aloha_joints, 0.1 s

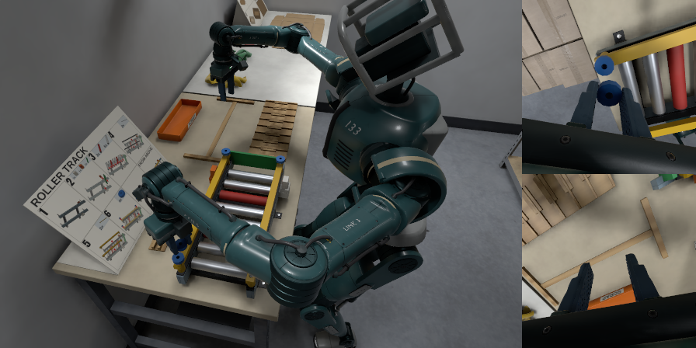R joints 99 63 -82 97 -84 105 -117, 452 -344 230, -1 0 -100, 47 88 0, 42. L joints 103 43 -99 85 99 -91 -2, 525 244 184, 1 1 -100, -69 -72 -1, 28. Torso joints 379. Base. Camera 338 681 843, 0 -71 -70, -100 0 0
[1.793, 0.751, -1.721, 1.484, 1.721, -1.585, -0.042, 0.25, 1.721, 1.099, -1.437, 1.701, -1.462, 1.831, -2.035, 0.38, 0.379, 0.000, 0.000, 0.000]

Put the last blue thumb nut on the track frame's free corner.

[1.833, 0.907, -1.748, 1.745, 1.731, -1.580, 0.169, 0.15, 1.723, 1.099, -1.437, 1.701, -1.461, 1.833, -2.035, 0.38, 0.378, 0.000, 0.000, 0.000]
